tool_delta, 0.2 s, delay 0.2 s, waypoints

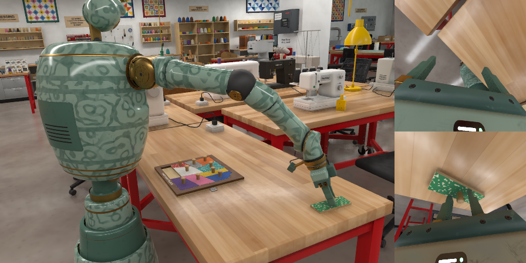R 411 520 882, 38 92 -15, 36 0 93, 36. L -442 412 1685, 0 100 1, 86 0 -51, 110. Base. Camera 547, -1 29 96, 100 5 0

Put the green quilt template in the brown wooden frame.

R500500500500500500464 L500500500499499500500 B500500500
